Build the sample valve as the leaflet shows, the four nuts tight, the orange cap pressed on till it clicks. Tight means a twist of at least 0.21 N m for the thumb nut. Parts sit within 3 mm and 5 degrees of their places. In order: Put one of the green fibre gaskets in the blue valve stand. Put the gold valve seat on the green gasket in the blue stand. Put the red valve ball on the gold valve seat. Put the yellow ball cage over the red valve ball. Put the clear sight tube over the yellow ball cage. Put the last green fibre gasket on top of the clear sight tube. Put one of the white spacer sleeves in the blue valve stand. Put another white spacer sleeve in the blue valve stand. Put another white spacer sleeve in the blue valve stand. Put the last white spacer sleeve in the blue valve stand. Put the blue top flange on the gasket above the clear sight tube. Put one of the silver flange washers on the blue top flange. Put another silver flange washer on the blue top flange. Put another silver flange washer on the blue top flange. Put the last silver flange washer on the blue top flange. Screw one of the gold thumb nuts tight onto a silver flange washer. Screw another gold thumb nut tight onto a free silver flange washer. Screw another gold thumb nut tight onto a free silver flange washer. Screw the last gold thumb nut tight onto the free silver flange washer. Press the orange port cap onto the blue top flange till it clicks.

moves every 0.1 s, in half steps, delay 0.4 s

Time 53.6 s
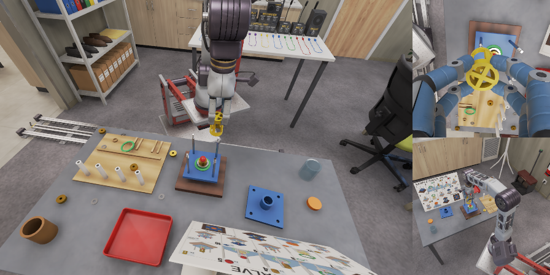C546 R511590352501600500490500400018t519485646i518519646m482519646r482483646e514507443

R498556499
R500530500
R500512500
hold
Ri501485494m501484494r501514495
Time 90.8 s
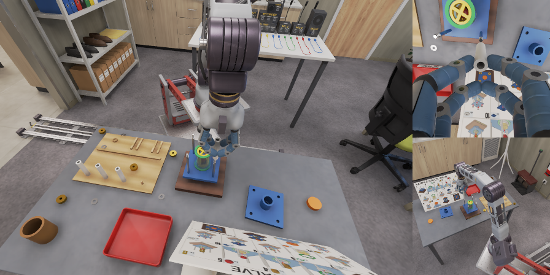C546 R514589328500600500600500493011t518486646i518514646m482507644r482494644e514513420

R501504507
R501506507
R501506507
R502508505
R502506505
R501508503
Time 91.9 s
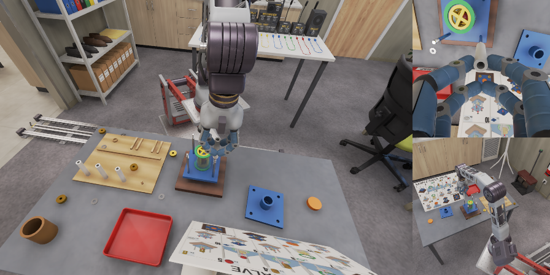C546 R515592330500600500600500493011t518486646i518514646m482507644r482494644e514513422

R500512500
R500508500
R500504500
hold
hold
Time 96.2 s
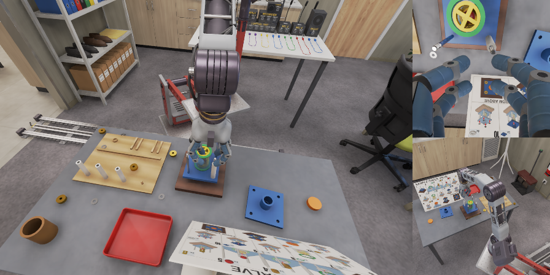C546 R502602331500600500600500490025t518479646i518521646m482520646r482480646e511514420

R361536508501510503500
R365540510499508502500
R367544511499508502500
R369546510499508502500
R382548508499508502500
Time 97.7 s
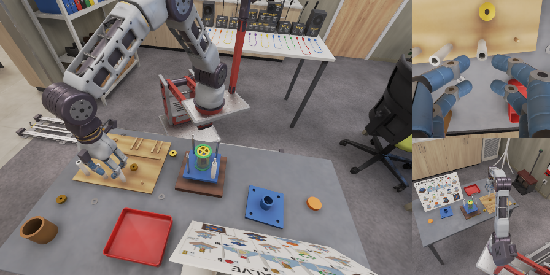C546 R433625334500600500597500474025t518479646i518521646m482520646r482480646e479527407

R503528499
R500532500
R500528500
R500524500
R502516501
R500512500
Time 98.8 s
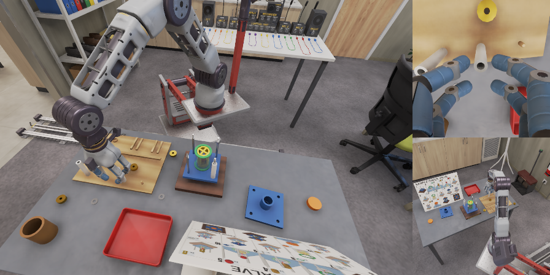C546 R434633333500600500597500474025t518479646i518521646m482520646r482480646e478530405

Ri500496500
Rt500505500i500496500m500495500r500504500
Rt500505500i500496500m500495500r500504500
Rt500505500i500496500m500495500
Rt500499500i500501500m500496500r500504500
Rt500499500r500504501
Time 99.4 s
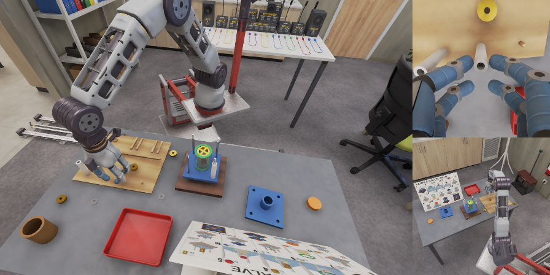C546 R434633333500600500597500474016t518485646i518517646m482515646r482483646e478530405

hold
Rt500507498i500491497m500494497r500505498
Rt500512496i500483494m500487494r500511494
Rt500516493i500478491m500482491r500516491
hold
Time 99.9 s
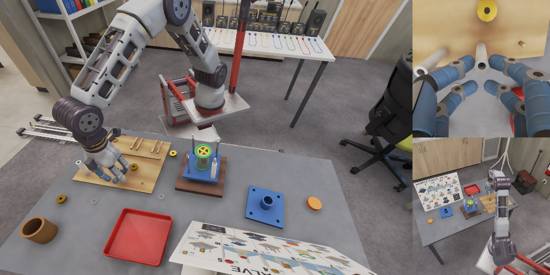C546 R434633333500600500597500474015t518486647i518517647m482510646r482489647e478530405

hold
R500494500
R500486500
R500468500
R503452499
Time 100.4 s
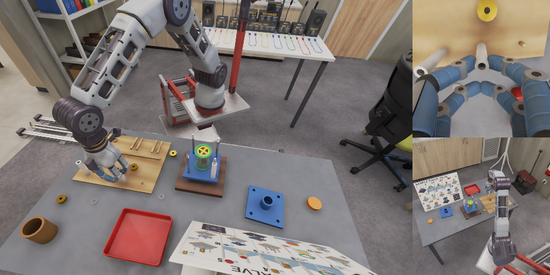C546 R434633333500600500597500474009t518488646i518514646m482504644r482493644e478530405

R512434499
R528424498
R555414497
R581414494500502500500
R599418494
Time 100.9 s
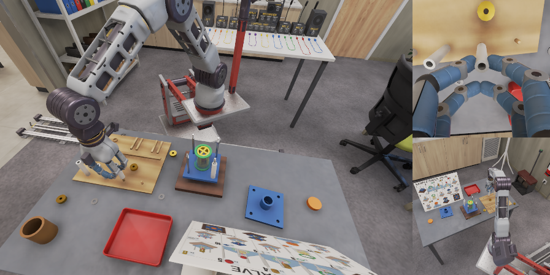C546 R435622333500600500597500474009t518488646i518514646m482504644r482493644e480527407

R608424494500504500500
R614430492
R615436493501504498500
R613444494
R608452494501502498500
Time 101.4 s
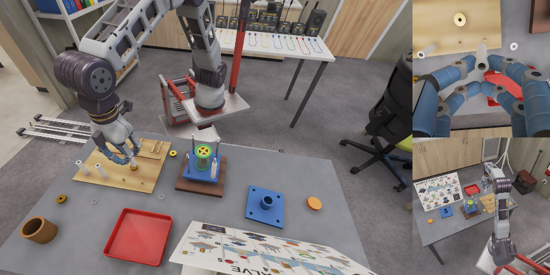C546 R455604333499600499596500473009t518488646i518514646m482504644r482493644e493518416

R597464495500502500500
R581476496
R560490497501502498500
R540502496
R521504499
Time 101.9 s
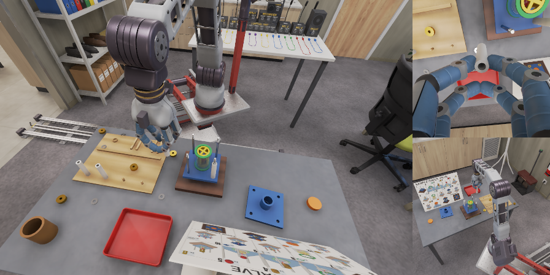C546 R484590333499600500595501470009t518488646i518514646m482504644r482493644e504513422

hold
R500500500
hold
hold
R501502503
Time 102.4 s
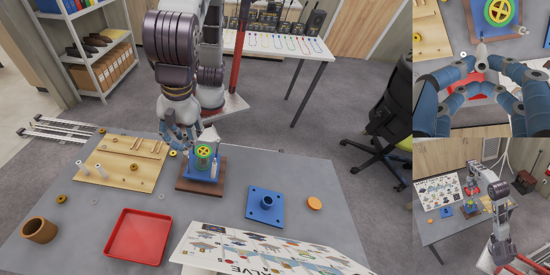C546 R492589332500600500595500469009t518488646i518514646m482504644r482493644e507513423

R502504505
R503506508
R503506508
R504506506
R502508505
R501508503
R499508502
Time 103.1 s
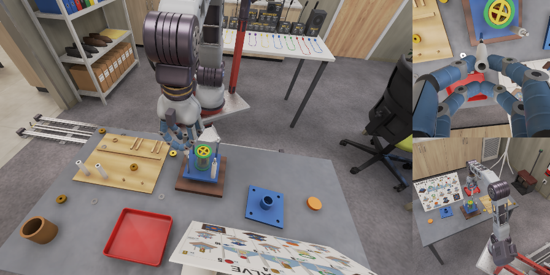C546 R492591334500600500595500469009t518488646i518514646m482504644r482493644e508512424

R500510500
R500510500
R500510500
R500510500
R500512500
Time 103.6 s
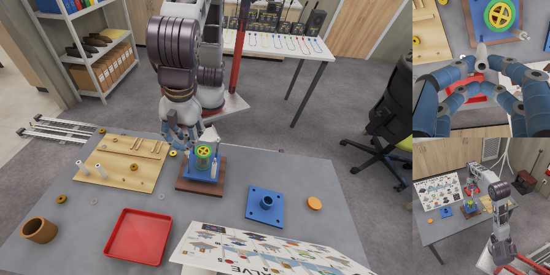C546 R492592334500600500595500469009t518488646i518514646m482504644r482493644e508512424

R500510500
R500508500
hold
hold
hold
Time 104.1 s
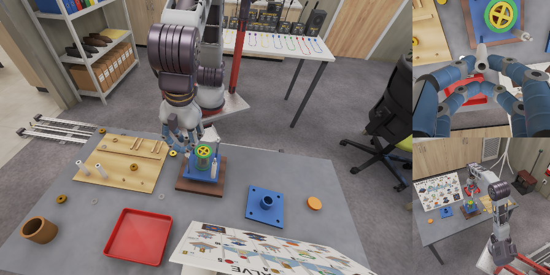C546 R492595334500600500595500469009t518488646i518514646m482504644r482493644e508512424

R500520500
R500542500
R500568500
R500578500
R500582500
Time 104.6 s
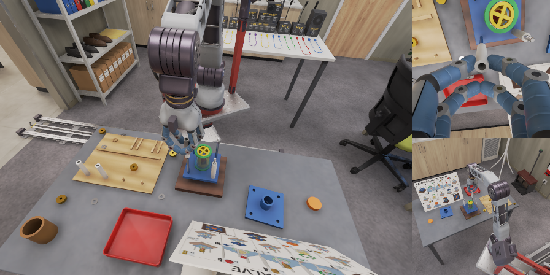C546 R492597334500600500595500469009t518488646i518514646m482504644r482493644e507512424

R502570501
R502554501
R500538500
R499520502
hold
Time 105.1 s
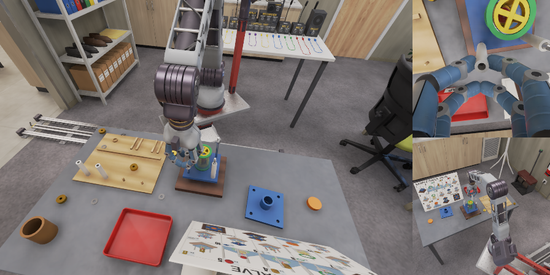C546 R492616334500600500595500469009t518488646i518514646m482504644r482493644e507515418

R500500500
hold
hold
Rt500507497i500490496m500493497r500506497
Rt499500500i500499500m500499500r500501500
Rt500499500i500501500m500501500r500499500
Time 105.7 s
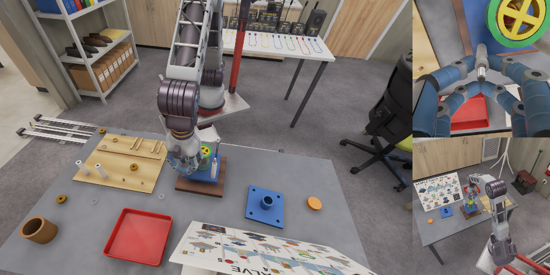C546 R492620334500600500595500469012t518487647i518515646m482505644r482491645e506516416

hold
Rt501499500i500501500m500501500r500499500
Rm500501500
Rt500495500i500505500m500505500r500495500
Rt500493500i500507500m500511501r500492501
Rt500494500i500506500m500512502r500491501
Rt500497500i500502500m500510502r500493502
hold
Ri500498500m500503501
R500488500r500499500
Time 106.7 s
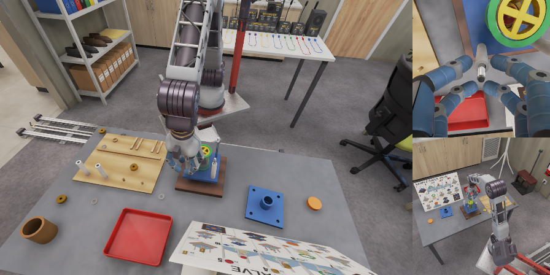C546 R492620334500600500595500469025t518480647i518521646m482514645r482484645e506516416

R500466500r500499500
R500442500m500501500
R500428500
R493430501500504500500
R479442503500512500500
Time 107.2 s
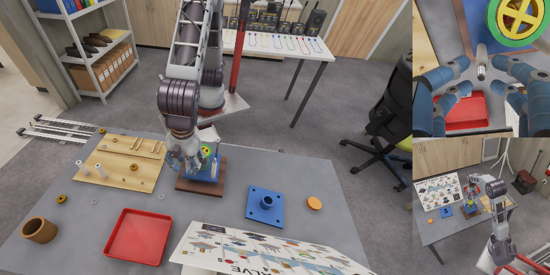C546 R492617334500600500595500469025t518479647i518520646m482520647r482480646e506515418

R454462506500526500500
R426482510500542500500
R400504512500556500500
R378518515500566500500
R368530517502570501500
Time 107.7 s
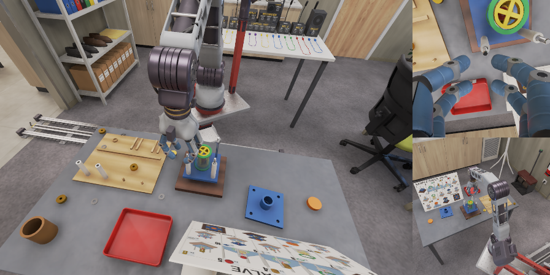C546 R486602335500600500591500458025t518479647i518520646m482520647r482480646e506513423

R368538518502572501500
R368544517499572502500
R369546519499572502500
R372548518499570502500
R375550517501568503500
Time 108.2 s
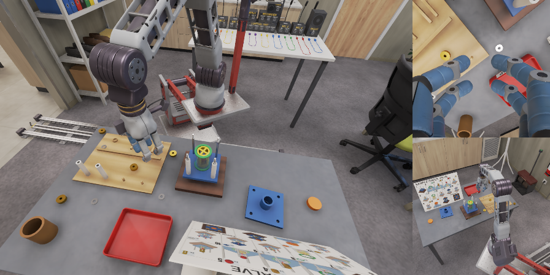C546 R459607338501600500558500418025t518479647i518520646m482520647r482480646e494516419

R385548514501564503500
R402544513500556500500
R422534512499544502500
R439526510499532502500
R462516505499520502500
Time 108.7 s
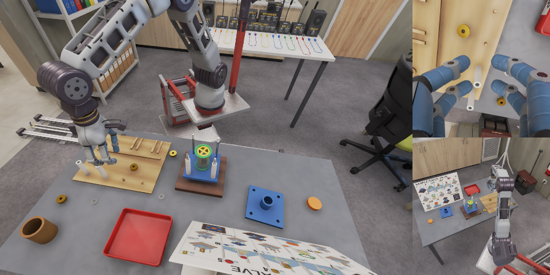C546 R427619341500600500500500400025t518479647i518520646m482520647r482480646e478525412

R481508502500510500500
hold
hold
hold
R503510499
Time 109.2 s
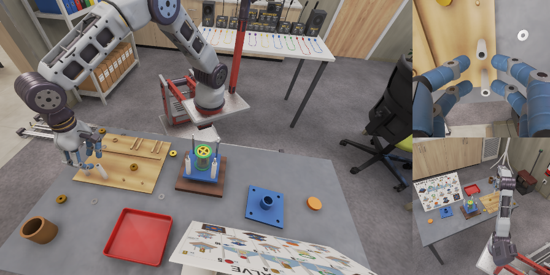C546 R413624342500600500475500403025t518479647i518520646m482520647r482480646e469530410

R504520500
R504530500
R502530501
R500528500
R500522500
R500518500
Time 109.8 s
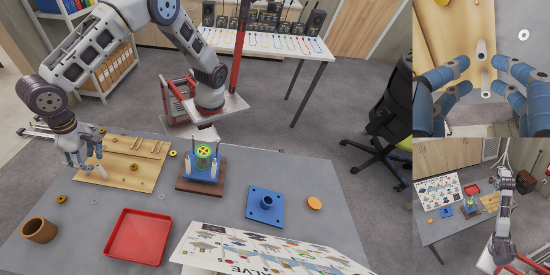C546 R414628342500600500475500403025t518479647i518520646m482520647r482480646e469531409

R500512500
hold
R500502500
hold
hold
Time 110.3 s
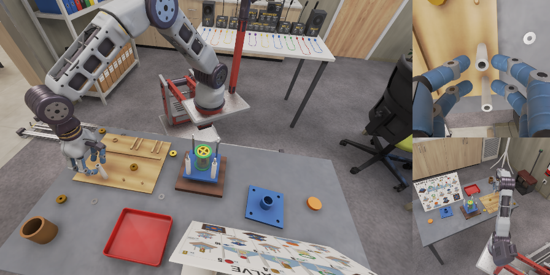C546 R414633342500600500475500403025t518479647i518520646m482520647r482480646e468533408

hold
Rt500504500i500497500m500497500r500503500
Rt500505500i500496500m500495500r500505500
Rt500505500i500496500
Rt500505500i500496500m500495500r500505500
Rt500505500i500496500m500495500r500505500
Rt500505500i500496500m500495500r500505500
Rt500501499i500498499m500499499r500501499
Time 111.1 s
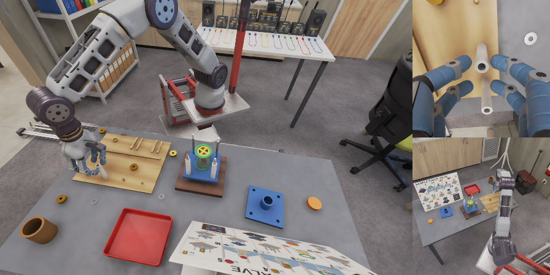C546 R414633342500600500475500403017t518484647i518517646m482517647r482484646e468533408

Rt500506497i500491496m500493497r500507497
Rt500510495i500483493m500487494r500513494
Rt500514494i500480491m500483492r500517492
Rr500512494
Rt500514494r500512494
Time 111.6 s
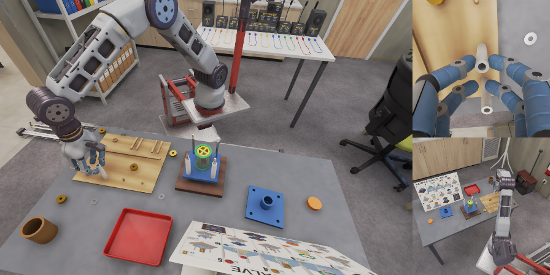C546 R414633342500600500475500403013t518487647i518516647m482512646r482489646e468533408

R500494500t500510496i500487495m500494497r500506497
R500486500t500506498i500492498m500499500r500501500
R500468500
R502450501
R514430503
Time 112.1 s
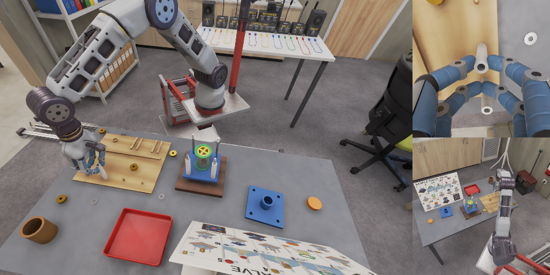C546 R414633342500600500475500403009t518488646i518514646m482506643r482495643e468533408

R530416506
R559412512500502500500
R587414519
R609424524500502500500
R617432525500502500500i500490496m500496499r500503499
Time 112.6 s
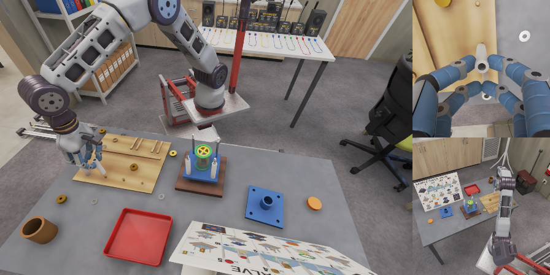C546 R415622343500600500475500403011t518488646i518515647m482507644r482493644e472528412

R622442528t500508497i500487495m500495498r500505498
R625448527501504498500t500510496i500486494m500493497r500507497
R627454528t500511495i500484493m500491496r500509496
R630458527t500512495i500482492m500489495r500511495
R629464529501502498500t500514494i500481491m500488494r500512494
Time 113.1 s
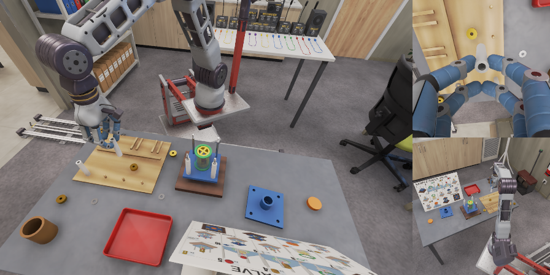C546 R439602349499600499473499404011t518488647i518514647m482507644r482493644e491514426

R625470527
R611476525501502498500t500513494
R593482520501502498500
R571492515
R551498510501502498500
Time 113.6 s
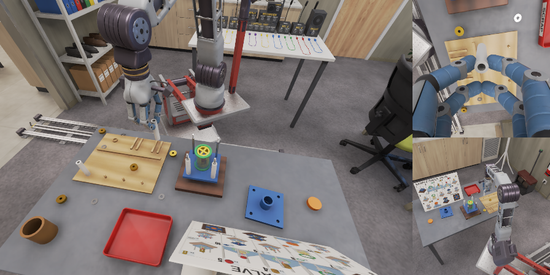C546 R471592357499600500471499404009t518488646i518514646m482506644r482494644e507507443

R529502505t500509496i500487495m500494497r500506497
Rt500506498i500492497m500499499r500501499
hold
hold
R503502499
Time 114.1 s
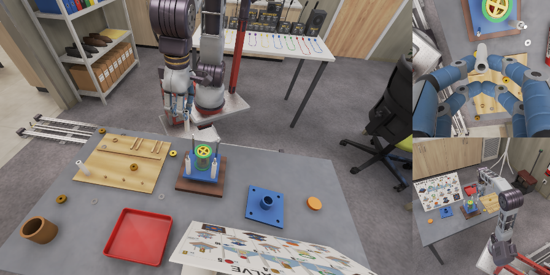C546 R491589362500600500469500405009t518488646i518514646m482506644r482494644e512506451

R505504498
R508506497
R510508498
R510508498
R507508499
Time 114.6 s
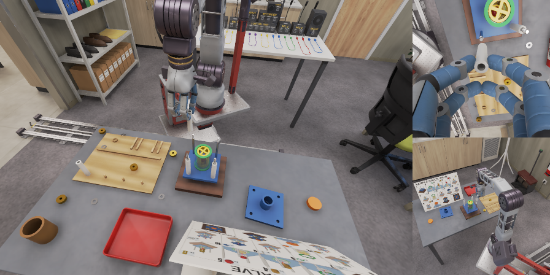C546 R491590362500600500469500405010t518488647i518514646m482507644r482493644e512506451

R505508498
R503508499
R500510500
R500510500
R500510500
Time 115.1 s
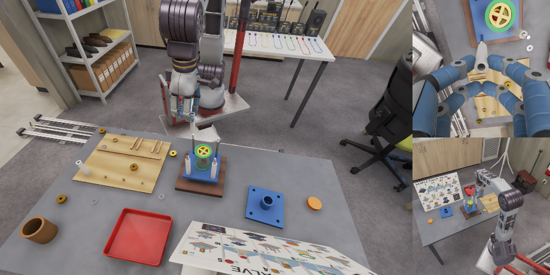C546 R493592362500600500469500405010t518488647i518514646m482507644r482493644e512506450

R500510500
R500510500
R500510500
R500508500
hold
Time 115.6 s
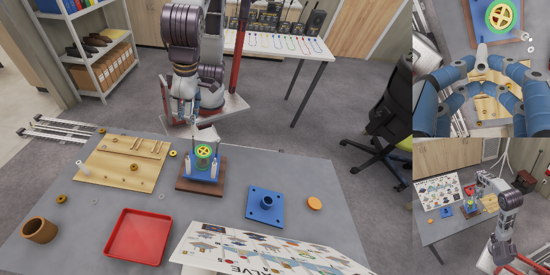C546 R493594362500600500469500405010t518488647i518514646m482507644r482493644e512506449

hold
hold
R500514500
R500532500
R500552500
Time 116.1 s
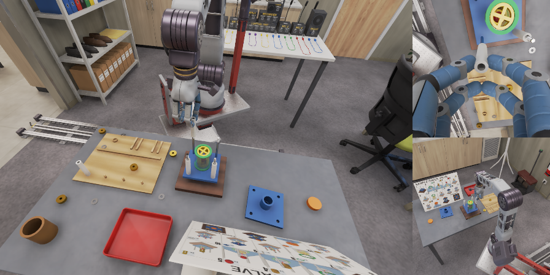C546 R493596362500600500469500405010t518488647i518514646m482507644r482493644e511506449

R500562500
R500566500
R500564500
R500560500
R500550500
R500536500
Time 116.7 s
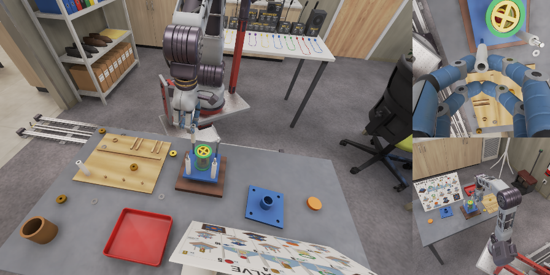C546 R493608362500600500469500405010t518488647i518514646m482507644r482493644e511506444

R500524500
R500512500
hold
hold
Rt500505498i499494498
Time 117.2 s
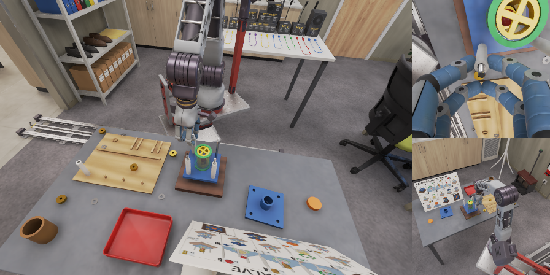C546 R493620362500600500469500405010t518488647i518514646m482507644r482493644e509508439

Rt500502499i500498499m500499500r500501500
Rt500499500i500501500m500501500r500499500
hold
Rt500499500m500501500r500499500
Rt500499500i500501500m500502500r500498500
Rt500497500i500503500m500503500r500497500
Rt500493500i500507500m500508501r500492501
Ri500506500m500509502r500491502
Ri500503500m500508502r500491502
Rt500499500i500499500m500506502
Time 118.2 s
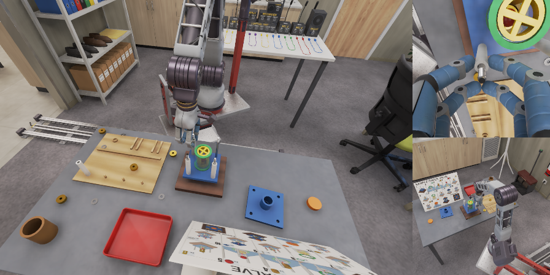C546 R493620362500600500469500405014t518486647i518516646m482509644r482492644e509508439

Rr500496501
R500498500i500499500
R500478500
R500454500
R500432500
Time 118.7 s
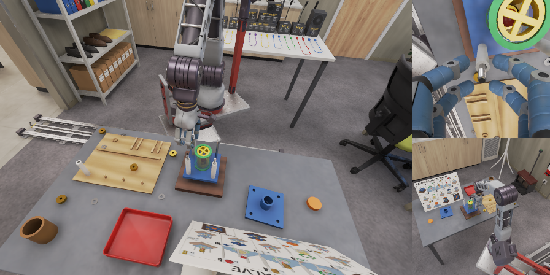C546 R493620362500600500469500405026t518479647i518521646m482519646r482481646e509508439

R498426499
R486434497500506500500
R468450497500516500500
R438470494500530500500
R413484490500542500500
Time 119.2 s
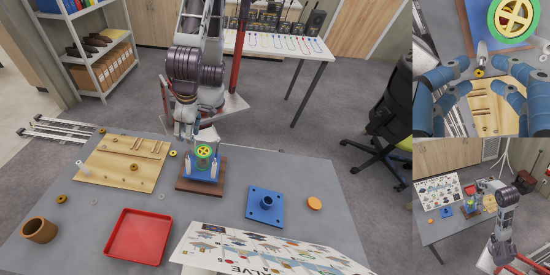C546 R493610362500600500469500405025t518479647i518520646m482520647r482480646e511506445

R386504485502552501500
R372516487502558501500
R366528486499562502500
R368532487499564502500
R369538485501562503500
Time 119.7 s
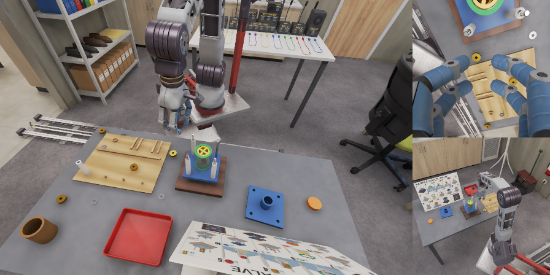C546 R480601360501600500448500415025t518479647i518520646m482520647r482480646e507507442

R369542485501562503500
R369544485499562502500
R370546486499562502500
R373546485499560502500
R379546486499556502500
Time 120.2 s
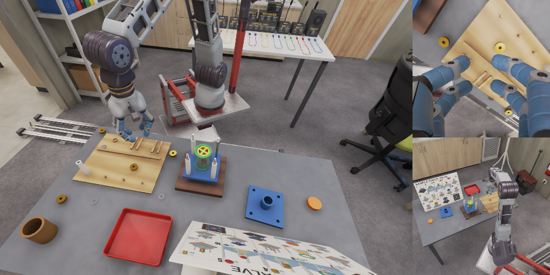C546 R447608355500600500412501453025t518479647i518520646m482520647r482480646e491514427

R394542489499550502500
R411536491501542503500
R432528493501532503500
R450522493499524502500
R473510495
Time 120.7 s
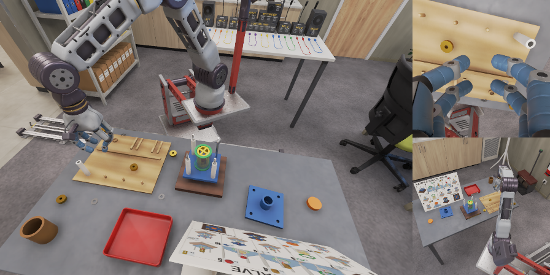C546 R415619350501600500400501504025t518479647i518520646m482520647r482480646e471526415

R489504499499504502500
hold
hold
hold
R504510497
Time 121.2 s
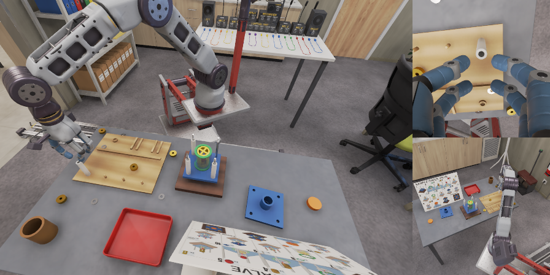C546 R401624348500600500403500525025t518479647i518520646m482520647r482480646e464533412

R505520498
R504530497
R501530498
R501528498
R502522501
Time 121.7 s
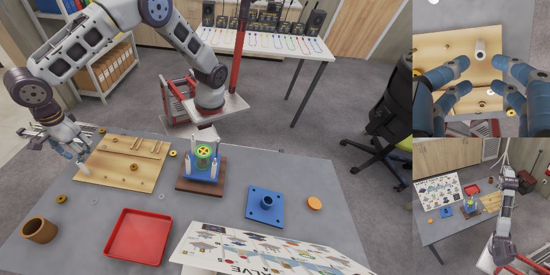C546 R402627348500600500403500525025t518479647i518520646m482520647r482480646e464533411

R500516500
R500512500
hold
hold
hold
